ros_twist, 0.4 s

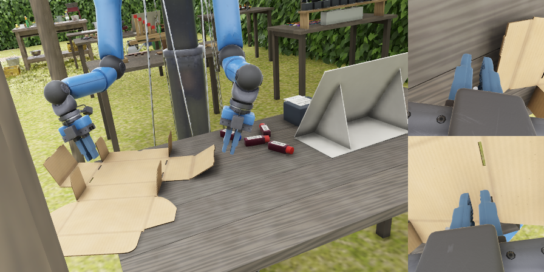R 491 -217 66, 10 33 -94, 2 -94 -33, 13. L 483 226 67, 11 -33 -94, 2 -94 33, 14. Base. Camera 1475 331 536, -91 -16 -39, -13 99 -11

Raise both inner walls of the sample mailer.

right_twist: {linear: {x: -0.001, y: -0.007, z: -0.010}, angular: {x: 0.12, y: -0.04, z: -0.02}}
right_gripper: {position: 0.000}
left_twist: {linear: {x: -0.001, y: 0.007, z: -0.013}, angular: {x: -0.11, y: -0.05, z: 0.02}}
left_gripper: {position: 0.000}
cmd_vel: {linear: {x: 0.000, y: 0.000}, angular: {z: 0.000}}
